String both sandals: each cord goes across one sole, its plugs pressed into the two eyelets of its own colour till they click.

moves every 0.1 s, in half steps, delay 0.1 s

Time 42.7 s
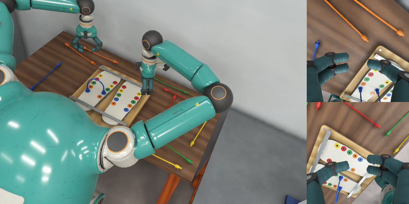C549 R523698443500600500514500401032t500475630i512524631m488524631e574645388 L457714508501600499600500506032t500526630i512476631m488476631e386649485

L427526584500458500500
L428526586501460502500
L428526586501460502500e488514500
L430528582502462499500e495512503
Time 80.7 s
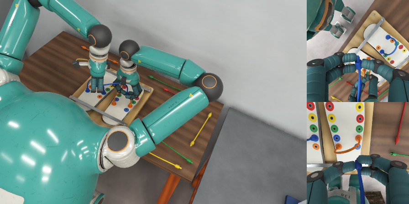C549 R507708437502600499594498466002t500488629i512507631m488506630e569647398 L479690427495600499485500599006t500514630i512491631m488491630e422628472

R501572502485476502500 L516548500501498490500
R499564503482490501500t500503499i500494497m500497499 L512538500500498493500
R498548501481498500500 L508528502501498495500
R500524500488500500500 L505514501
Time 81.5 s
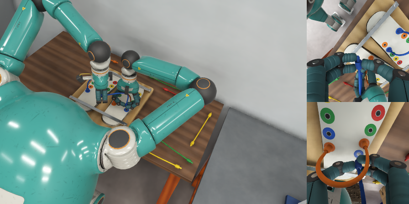C549 R507725437500599483599498488002t500488629i512507631m488506630e569658405 L483703427503600501483499599006t500514630i512491631m488491630e425633474

R503510501496500498500
R505518501492500498500
R503520501e495504508
R500514496t500505498i500495497m500496498
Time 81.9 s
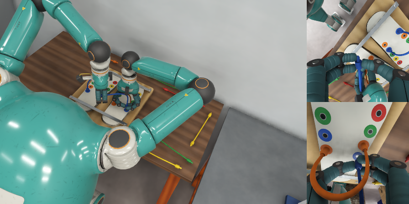C549 R508728438501598480599497488002t500488629i512507631m488506630e568660407 L483703427503600501483499599006t500514630i512491631m488491630e425633474

R500510496
R499510498
R498512501
R498514501499500498500t500505497i500494497m500496498
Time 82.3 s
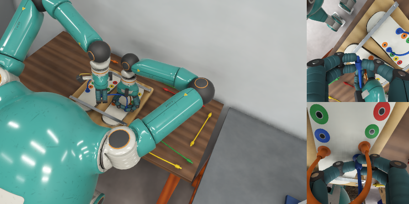C549 R508730437501598480599497488001t500488629i512507631m488505630e568660407 L483703427503600501483499599006t500514630i512491631m488491630e425633474

Rt500506497m500496498
Ri500493497m500495498
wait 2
Ri500494497m500497498
Rt500502500i500499499m500502500
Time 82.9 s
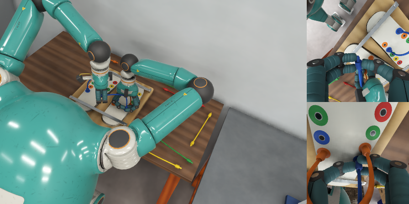C549 R508731437502598480599496488000t500489628i512507630m488504630e567660408 L483703427503600501483499599006t500514630i512491631m488491630e425633474

Rt500498501i500504500m500507501
Rt500497502i500506501m500509501
Rt500496502i500505501m500508501
Ri500505501m500506500
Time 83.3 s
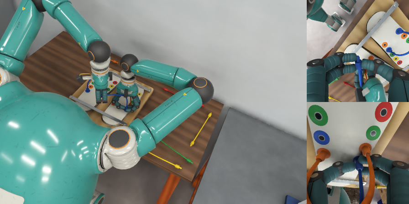C549 R508731437502598480599496488005t500487629i512510630m488509630e567661408 L483703427503600501483499599006t500514630i512491631m488491630e425633474

Rt500499500m500502500
Ri500503501
R500498500503500501500m500499500
R501492502507500500500
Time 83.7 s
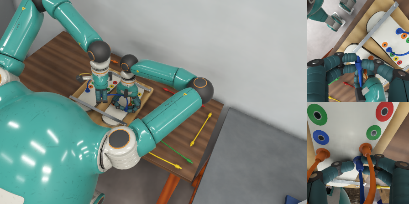C549 R508732437502598479599496488012t500485630i512514630m488514630e567661408 L483703427503600501483499599006t500514630i512491631m488491630e425633474

R502480503517500501500
R504468502532500502500i500499500
R503470501532500502500i500498500
R500484500
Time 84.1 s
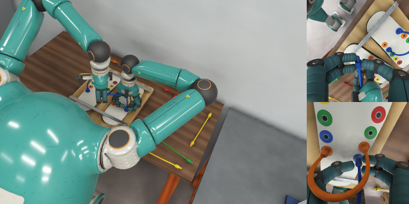C549 R508728438501600493599499488012t500485629i512515631m488513630e570658403 L483703427503600501483499599006t500514630i512491631m488491630e425633474

R499496503
hold
hold
R502500499500500488500t500505500i500495500m500495500
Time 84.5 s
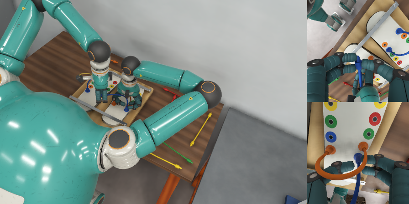C549 R508726438500600500599500488011t500485629i512513631m488513630e571657400 L483703427503600501483499599006t500514630i512491631m488491630e425633474

R503498501498500478500
Ri500494500m500495500
R500500500499500494500t500504500i500494499m500495500
Rt500504500i500494499m500495500
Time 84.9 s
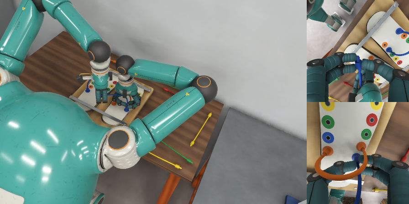C549 R508725438510600499599490488002t500490629i512509631m488509631e568655405 L483703427503600501483499599006t500514630i512491631m488491630e425633474

R500502500t500504500i500495500m500495500
R498508501t500504500i500495500m500495500
R498516501t500504500m500494500
R496522500t500504500m500495499
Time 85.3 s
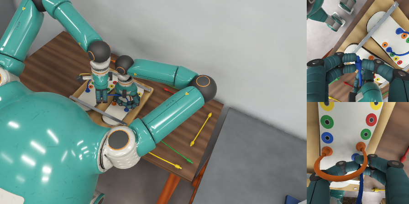C549 R508726438511599499599489487000t500493629i512503631m488505631e568655405 L483703427503600501483499599006t500514630i512491630m488491630e425633474

R494528501
R496534500t500502501
R500536500
R503532501
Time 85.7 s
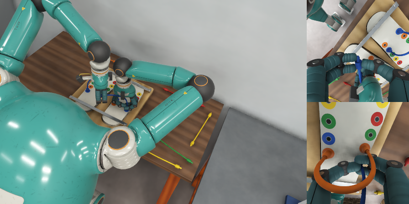C549 R507729438511599499599489487000t500497627i512503631m488502630e567657407 L483703427503600501483499599006t500514630i512491630m488491630e425633474

Rt500500503 Lt500494496
R504530500
R504528500498500501500t500496503i500499500m500501501
R504526500m500500501
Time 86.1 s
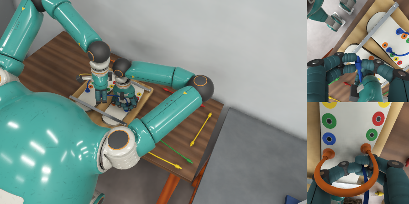C549 R507729439511599499599489487000t500498625i512503630m488501629e567657407 L483703427503600501483499599006t500514629i512491630m488491630e425633474

R504514500t500492504i500504501m500506502e502500499
R504500500499500503500t500484506i500514503m500515503
R506488499501500513500t500479505i500521502m500518502
R510480497503500521500t500483503m500522502
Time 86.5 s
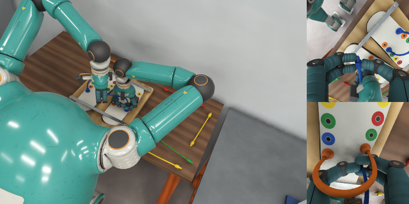C549 R507729438510599499599490487000t500492627i512506629m488504628e567656407 L483703427503600501483499599006t500514629i512491630m488491630e425633474

R510476497502500515500i500510500 L500500500
R503474501m500508500 L498500504500504500500
R499458505m500502500 L491504524501522502500
R502442511 L487506545499544503500
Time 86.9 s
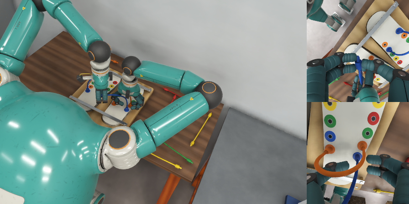C549 R508723438500600500599500488032t500475630i512523630m488524630e571655400 L483703428503600501486499599006t500514629i512491630m488491630e424634476

R515424521498502501500 L487508559499560503500
R531418528498504501500e498466480 L487510568500570504500
R554442516500508500500e511474461 L497508572500574504500
R571472502500510500500e523492449 L508506572499574503500
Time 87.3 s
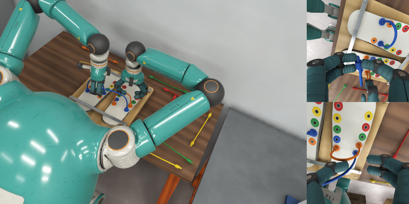C549 R512709442500600500599500486032t500475630i512523630m488524630e571650397 L480705440501600500526499597006t500514629i512491630m488491630e418641481

R564488494500510500500e524506455 L523508570498572501500
R548494494500508500500e517506466 L533514566496572498500
R526498496 L544530550490570492500
L553548534483566487500
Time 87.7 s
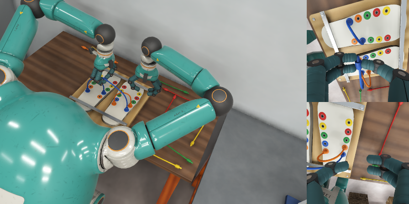C549 R525704442499600500598501479032t500475630i512523630m488524630e576649387 L484707455501600498572501570006t500514629i512491630m488491630e415650485

L555558518476560484500e517562513
L555560509474552480500e516564511
L546550503477540481500
L533536501484528484500
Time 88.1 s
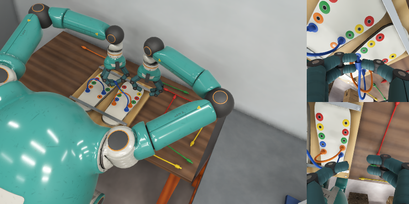C549 R526704442500600500598500479032t500475630i512523630m488524630e576649386 L496718460507598480595499531006t500514629i512491631m488491630e419664488

L517518501492516491500
hold
hold
Rt500496500i500504500m500503500 L500500500500498500500t500496498i500503499m500504498
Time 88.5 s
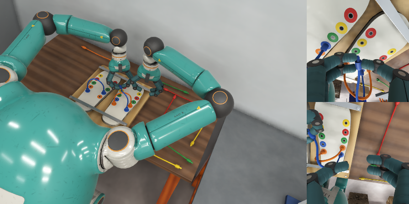C549 R526704442500600500598500479032t500475630i512523630m488524630e576650386 L501723460511595471598494518006t500514629i512491631m488490630e420670489

Rt500495500i500506500m500505500 L500500500501496502500t500499499i500501499m500502499
L500500500501496502500t500501500i500499500m500499500
Lt500502500i500498500m500498500
Lt500503500i500496500m500497500
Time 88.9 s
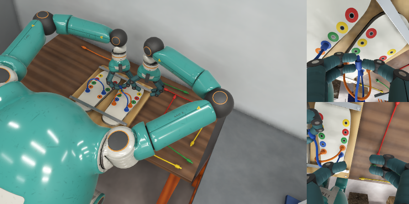C549 R526704442500600500598500479041t500470630i512529630m488528630e576650386 L501723460511595471598495520008t500515630i512490631m488489631e420670489

L499496503t500504500i500495500m500496500
L492484521t500510501i500488500m500488500
R497500502500498500500 L481470546502502499500t500508501
R482500501502486508500 L467468573511508496500t500505500
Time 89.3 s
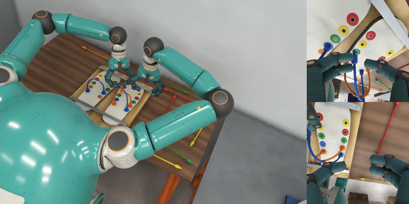C549 R526704442500600500598500479042t500470630i512529630m488529630e576650386 L499721463511595471598495520023t500522630i512482631m488482631e420669489

R464500503505470516500 L454474591524512493500
R447500501507456524500 L446488600539516491500
R434500503511448531500 L440502602548518490500
R428500504517442532500e507518503 L435508602551520492500
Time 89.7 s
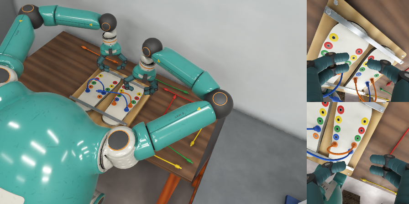C549 R516704442486599503599514505042t500470630i512529630m488529630e577652387 L489717484515599492599486508031t500525630i512477631m488477631e408665490

R426500505521442532500e505516504 L435510602551520495500
R426500505526442531500e506524506 L438508603551518495500
R428500504529444532500 L438510603552518497500
R427498502532446530500 L437508601553518499500
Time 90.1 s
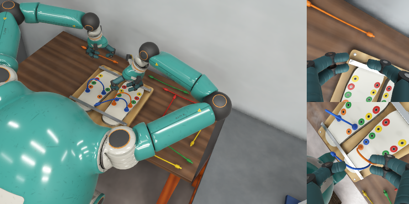C549 R500704443462592508581530550042t500470630i512529630m488529630e578656389 L475719507520594527598483487031t500525630i512477631m488476631e390664489

R429502503534448529500 L437508601554516500500
R437512503533456524500 L438510603552516501500
R450522502529466520500 L443514600550514502500e445508482
R469532500516480511500 L459528583540510504500e469516491
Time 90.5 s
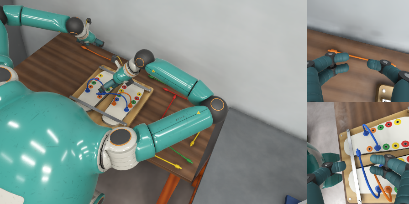C549 R484705444442580512552526581042t500470630i512529630m488529630e578665392 L461720531525577559595493470031t500525630i512477631m488476631e375666486

R491536501 L481540565525506503500
R500524500501500502500 L496546544513502502500
L506540525
L506522510502500499500
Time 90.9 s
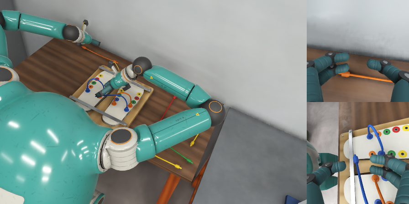C549 R482711444438578512546524585042t500470630i512529630m488529630e579671393 L457729544525567570594500466031t500525630i512477631m488476631e371671485

R500500500
hold
hold
hold
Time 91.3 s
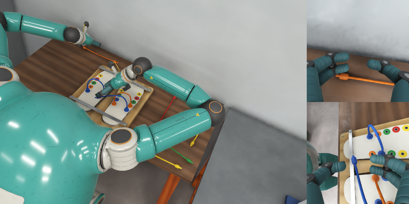C549 R482711444438578512547524585042t500470630i512529630m488529630e579671393 L458730544526567570594500465031t500525630i512477631m488476631e372672486

hold
hold
hold
hold
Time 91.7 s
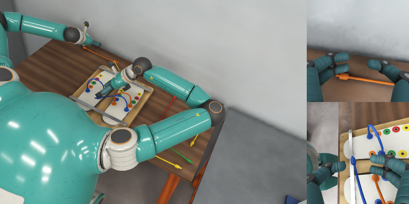C549 R482711444438578512547524585042t500470630i512529630m488529630e579671393 L458730544526567570594500466031t500525630i512477631m488476631e372672486

hold
R494508494500496500500t500507500i500495500m500495500
R487518487500492500500
R485522483501492502500i500495500m500495500 L500502500
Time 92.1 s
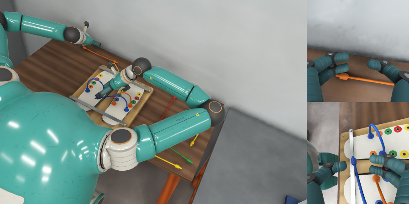C549 R481712443438578511545524586037t500473630i512527630m488527630e579671393 L458730544526567570594500466031t500525630i512477631m488476631e372672486

R485522486501492502500i500495500m500495500e499508505
R487522489i500495500m500495500
R490520495500496500500t500501500i500495500m500495500
R492516498t500502500i500495500m500495500
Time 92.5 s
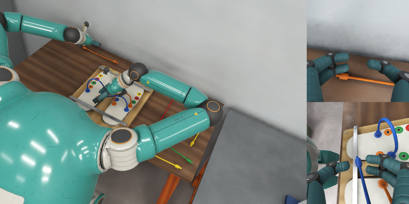C549 R478717440437577508541524588027t500477630i512521630m488521630e578673395 L458730544526567570594500466031t500525630i512477631m488476631e372672486

R495514499t500503500i500495500m500495500
Rt500504499i500495500m500495500
Rt500504499i500495500m500495500
Rt500504500i500495500m500495500
